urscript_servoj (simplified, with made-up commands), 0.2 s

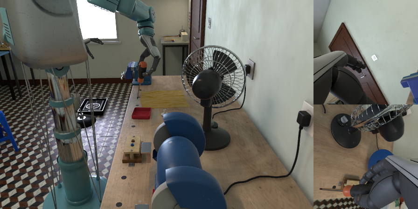R joints -4 84 -19 121 61 -101 101, 220 -467 280, -48 19 -86, 19 -93 -32, 22, tips 15 28 125, 22 64 125, 4 67 126. L joints -33 23 4 109 7 9 27, 365 305 223, 71 -22 -67, -70 -10 -71, 96, tips 15 12 123, 21 -106 124, 4 -106 125. Torso joints 596. Base. Camera -335 -1312 577, 54 74 -41, 80 -60 -2
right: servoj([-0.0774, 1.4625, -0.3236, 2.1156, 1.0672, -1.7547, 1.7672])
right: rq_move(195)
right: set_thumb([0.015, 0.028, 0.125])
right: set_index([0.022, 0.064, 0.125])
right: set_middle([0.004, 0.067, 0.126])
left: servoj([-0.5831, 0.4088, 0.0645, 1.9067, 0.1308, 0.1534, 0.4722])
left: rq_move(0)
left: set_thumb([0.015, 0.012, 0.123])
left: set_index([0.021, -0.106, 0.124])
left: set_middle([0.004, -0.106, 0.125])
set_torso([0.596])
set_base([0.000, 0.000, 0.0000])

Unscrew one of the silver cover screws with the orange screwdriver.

right: servoj([-0.1826, 1.6818, -0.3822, 2.1507, 1.1303, -1.6360, 1.9431])
right: rq_move(235)
right: set_thumb([0.017, 0.048, 0.119])
right: set_index([0.020, 0.051, 0.122])
right: set_middle([0.005, 0.060, 0.124])
set_base([0.000, 0.000, 0.0001])
